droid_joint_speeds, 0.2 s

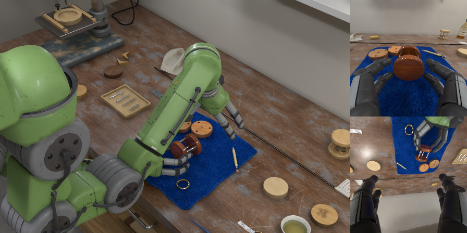R joints -4 -15 77 67 143 132 44, 562 -120 251, 40 21 -89, -15 98 16, 126, tips 18 -74 147, 18 74 147, -18 74 147, -18 -74 147. L joints -41 -18 22 75 88 44 -12, 545 -2 41, 97 -4 -24, -4 -100 0, 71, tips 18 43 147, 18 -44 147, -18 -44 147, -18 43 147. Torso joints 833. Camera -135 -772 1040, 50 58 -64, 75 -66 0

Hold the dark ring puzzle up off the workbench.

[0.00, 0.00, 0.00, 0.00, 0.00, 0.00, 0.00, 0.00, 0.000, 0.000, 0.000, 0.000, 0.000, 0.000, 0.000, 0.000, 0.000, 0.000, 0.000, 0.000, 0.00, 0.00, 0.00, 0.00, 0.00, 0.00, 0.00, 0.51, 0.000, -0.001, 0.000, 0.000, -0.008, -0.001, 0.000, -0.008, 0.000, 0.000, 0.011, 0.001, 0.000]
